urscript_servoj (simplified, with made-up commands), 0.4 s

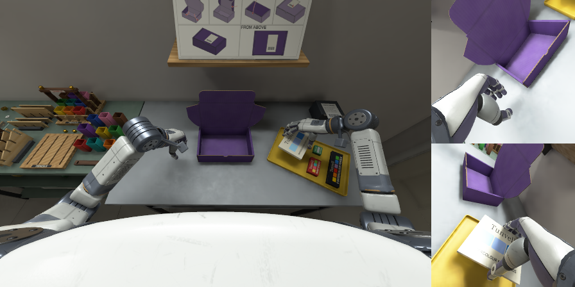R joints 8 41 9 99 72 -85 -49, 485 -369 886, 3 3 -100, 61 79 4, 96, tips 15 -13 123, 21 104 125, 4 103 125, -13 103 121, -27 97 106. L joints 19 35 -32 135 32 -99 31, 405 146 921, -13 5 -99, -93 34 14, 34, tips 15 -22 124, 21 -71 125, 4 -71 125, -13 -71 121, -28 -73 110. Torso joints 729. Base. Head 0 57. Camera 120 0 1427, 54 0 -84, 0 -100 0
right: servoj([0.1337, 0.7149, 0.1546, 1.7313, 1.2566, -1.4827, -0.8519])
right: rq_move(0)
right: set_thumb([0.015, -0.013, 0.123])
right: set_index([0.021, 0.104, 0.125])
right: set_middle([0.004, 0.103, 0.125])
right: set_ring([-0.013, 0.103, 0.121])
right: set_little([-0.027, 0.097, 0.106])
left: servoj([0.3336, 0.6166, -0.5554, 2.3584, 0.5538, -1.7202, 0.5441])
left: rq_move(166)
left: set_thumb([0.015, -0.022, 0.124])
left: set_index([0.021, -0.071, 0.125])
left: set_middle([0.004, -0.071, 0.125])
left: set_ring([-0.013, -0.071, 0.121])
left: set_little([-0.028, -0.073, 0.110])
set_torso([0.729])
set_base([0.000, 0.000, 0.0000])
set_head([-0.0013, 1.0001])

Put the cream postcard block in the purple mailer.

right: servoj([0.0546, 0.6519, 0.1538, 2.0331, 1.0092, -1.4432, -0.3803])
right: rq_move(25)
right: set_thumb([0.015, 0.009, 0.127])
right: set_index([0.021, 0.093, 0.128])
right: set_middle([0.004, 0.095, 0.125])
right: set_ring([-0.013, 0.100, 0.122])
left: servoj([0.3332, 0.6171, -0.5547, 2.3587, 0.5540, -1.7194, 0.5439])
left: set_ring([-0.013, -0.070, 0.121])
left: set_little([-0.028, -0.073, 0.109])
